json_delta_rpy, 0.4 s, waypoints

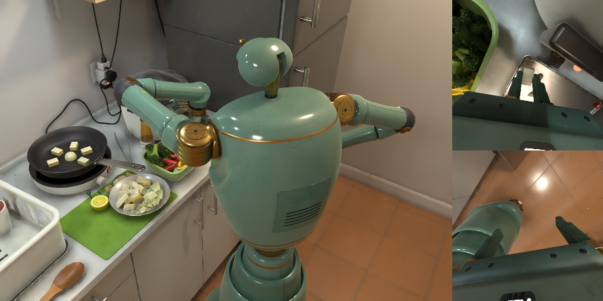R 182 -321 711, 0 0 -100, 0 -100 0, 110. L 449 114 909, 9 11 -99, 77 -64 0, 21. Base. Camera -798 551 1869, 71 -33 -61, -41 -91 1

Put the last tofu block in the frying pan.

{"right": {"position": {"x": -0.1, "y": 0.0, "z": 0.1}}, "left": {"position": {"x": -28.5, "y": 91.8, "z": 112.5}, "rotation": {"roll": -0.3, "pitch": 0.1, "yaw": -19.9}}, "base": {"forward": 0.0, "left": 0.1, "turn_left": 0.0}}
